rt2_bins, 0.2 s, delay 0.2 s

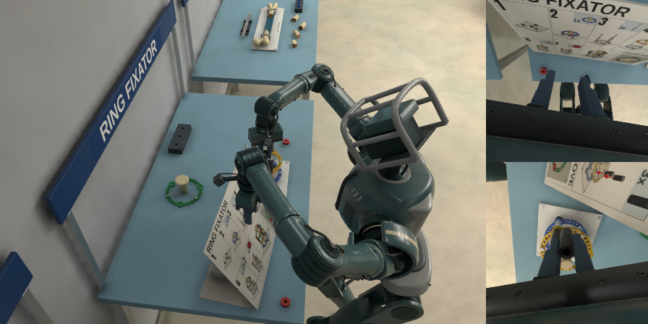R 418 -185 212, 1 -1 -100, 90 43 1, 19. L 411 160 302, 0 0 -100, -16 -99 0, 36. Base. Camera 270 914 1245, 15 -71 -69, -98 -18 -3

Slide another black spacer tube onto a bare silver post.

0 149 104 140 128 128 128 255 128 128 128 128 128 128 172 128 128 128
